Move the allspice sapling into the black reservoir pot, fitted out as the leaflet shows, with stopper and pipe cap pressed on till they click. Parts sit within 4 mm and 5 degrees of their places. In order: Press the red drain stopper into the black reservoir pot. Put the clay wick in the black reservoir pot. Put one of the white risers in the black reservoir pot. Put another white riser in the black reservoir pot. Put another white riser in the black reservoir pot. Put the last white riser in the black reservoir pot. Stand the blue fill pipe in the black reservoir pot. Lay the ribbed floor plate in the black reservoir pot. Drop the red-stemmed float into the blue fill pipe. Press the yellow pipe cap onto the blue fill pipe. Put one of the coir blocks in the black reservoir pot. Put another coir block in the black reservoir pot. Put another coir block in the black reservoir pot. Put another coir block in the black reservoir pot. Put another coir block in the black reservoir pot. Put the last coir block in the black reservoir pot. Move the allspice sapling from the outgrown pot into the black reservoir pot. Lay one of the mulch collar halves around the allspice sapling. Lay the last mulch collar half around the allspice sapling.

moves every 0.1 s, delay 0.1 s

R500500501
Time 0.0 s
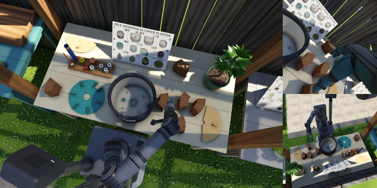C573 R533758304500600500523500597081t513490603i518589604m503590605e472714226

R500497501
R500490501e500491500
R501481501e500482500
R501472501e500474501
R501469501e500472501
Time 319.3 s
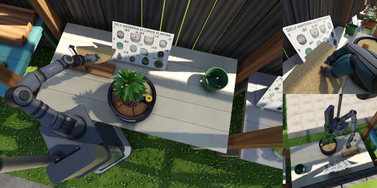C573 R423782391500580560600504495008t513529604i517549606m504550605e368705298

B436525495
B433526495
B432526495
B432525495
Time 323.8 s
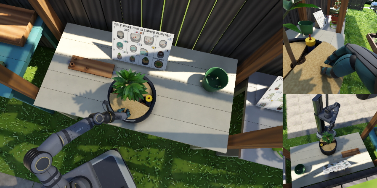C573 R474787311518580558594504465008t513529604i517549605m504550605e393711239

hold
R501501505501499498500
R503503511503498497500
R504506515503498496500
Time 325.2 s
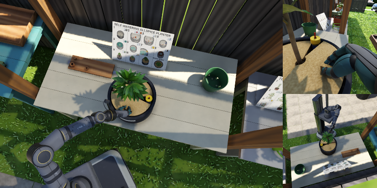C573 R476792316519577561595502468008t513529604i517549605m504550605e391718245

R499503499
R499505499
R499505499
R499505499
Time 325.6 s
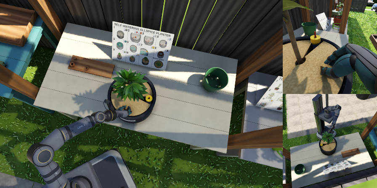C573 R476794316519577561595502468008t513529604i517549605m504550605e391719245

R499505499
R499506499
R499506499
R500506499
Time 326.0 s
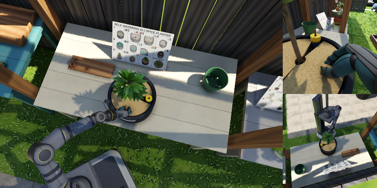C573 R476796317519577561595502468008t513529604i517549605m504550605e391720246

R500505498
R499500498t501510497i500492497
Rt501511497m499496499
hold
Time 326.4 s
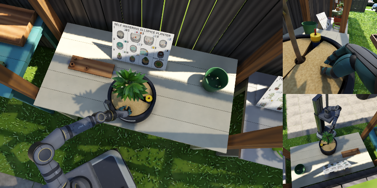C573 R476796317519577561595502468008t513529604i518549605m504549605e391721247

hold
R499500498
hold
Rt501509498i500494498m500498499
Rt500504499i500498499m500499499
Rt500499500i500501500m500501500
Ri500501500m500501500
Rt500498500i500502500m500502500
Rt500498500i500502500m500503500
Rt500495500i500505500m500506501
Rt500493500i500507500m500510501
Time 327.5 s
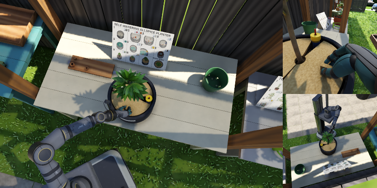C573 R476796317519577561595502468013t513526605i518552605m503551604e391721246

R500500498m500510501
Rt500497500m500509501
Rm500507501
hold
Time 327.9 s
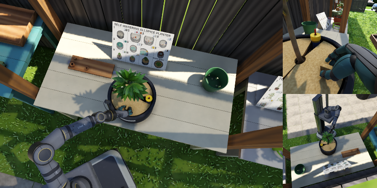C573 R476796317519577561595502468026t513520605i518558605m503560605e391721246

R499499498
R498492494m500503501
R497483490m500501501
R494477483m500498500
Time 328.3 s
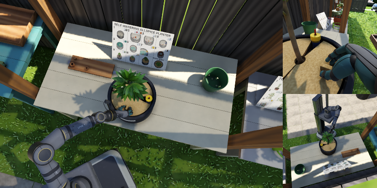C573 R476795316519577561595502468028t513520605i518558605m503563606e391719245

R492477477m500496500
R490480472m500496499
R489482470
R488485468
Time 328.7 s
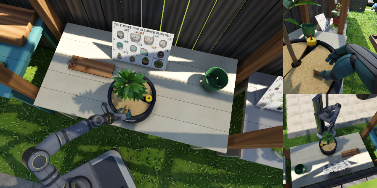C573 R473787309519577561595502468027t513520605i518558605m503560605e387713237

R488487467
R488487467
R489483468
R491470476
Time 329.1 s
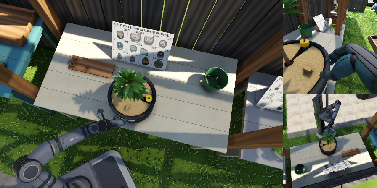C573 R470783299519577561595502468026t513520605i518558605m503559605e383708227

R495456485
R497453493
R499459496e512486479
R499474497e509492489
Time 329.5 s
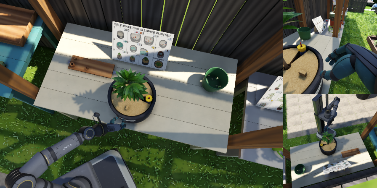C573 R468770294519577561595502468026t513520605i518558605m503559605e385702216

Re507496498
hold
R499498498
hold
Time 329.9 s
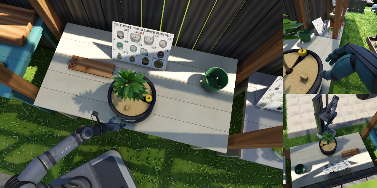C573 R468765294519577561595502468026t513520605i518558605m503559605e386701214

R499499497
hold
hold
hold
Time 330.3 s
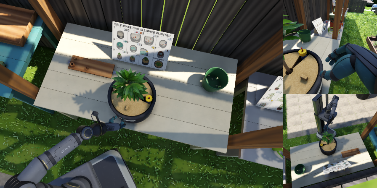C573 R468765294519577561595502468026t513520605i518558605m503559605e386701214

hold
hold
hold
hold
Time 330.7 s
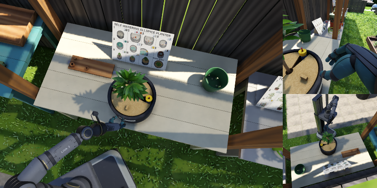C573 R468765294519577561595502468026t513520605i518558605m503559605e386701214

done
